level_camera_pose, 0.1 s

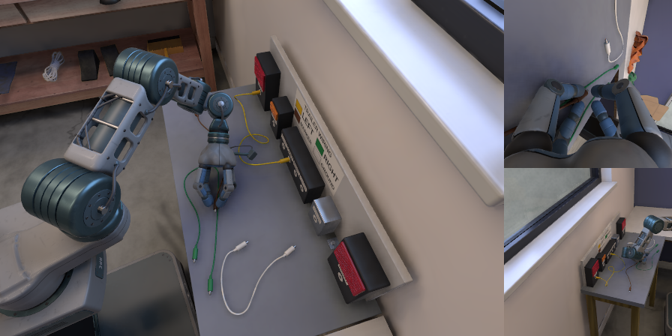R -101 729 362, -5 56 -83, -73 -59 -35, 24, tips 0 -21 157, 21 0 156, 0 22 156, -22 0 156. Base. Camera 1556, 0 84 54, 100 0 0
R475682341495556417427441465024t500500500i500500500m500500500r500500500 B500500500

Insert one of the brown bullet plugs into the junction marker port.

R475683340495556417427441465027t500497501r498500501
